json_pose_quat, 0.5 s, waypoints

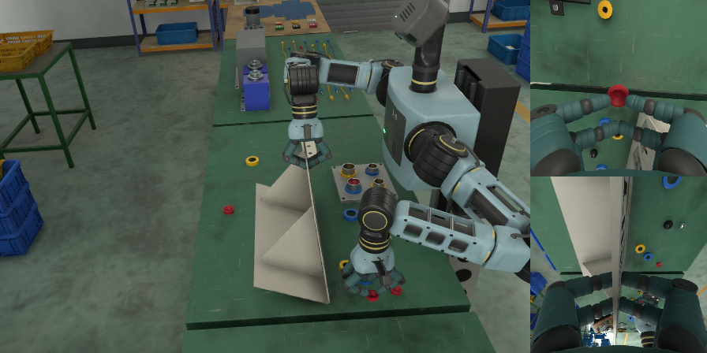R 359 145 258, -1 29 -96, -100 -3 0, 0, tips 19 -5 107, 19 8 107, -19 5 107, -19 -8 107. L 251 416 120, 0 0 -100, 100 9 0, 15, tips 19 15 109, 19 -16 109, -19 -5 107, -19 5 107. Base. Camera 435 1103 889, 3 -83 -56, -100 1 -6
{"right": {"position": [0.359, 0.145, 0.258], "rotation": [0.102, -0.710, 0.688, 0.108], "gripper": 0.000, "thumb": [0.019, -0.005, 0.107], "index": [0.019, 0.008, 0.107], "middle": [-0.019, 0.005, 0.107], "ring": [-0.019, -0.008, 0.107]}, "left": {"position": [0.251, 0.416, 0.120], "rotation": [0.002, 0.673, 0.739, -0.001], "gripper": 0.015, "thumb": [0.019, 0.015, 0.109], "index": [0.019, -0.016, 0.109], "middle": [-0.019, -0.005, 0.107], "ring": [-0.019, 0.005, 0.107]}, "base": [0.000, 0.000, 0.000]}

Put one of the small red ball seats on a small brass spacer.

{"right": {"position": [0.432, 0.146, 0.238], "rotation": [0.102, -0.710, 0.689, 0.106], "thumb": [0.019, 0.005, 0.100], "index": [0.019, -0.009, 0.086], "middle": [-0.019, -0.012, 0.086], "ring": [-0.019, 0.006, 0.098]}, "left": {"gripper": 0.000, "thumb": [0.019, 0.007, 0.104], "index": [0.019, -0.004, 0.100], "middle": [-0.019, 0.003, 0.101], "ring": [-0.019, -0.003, 0.101]}}
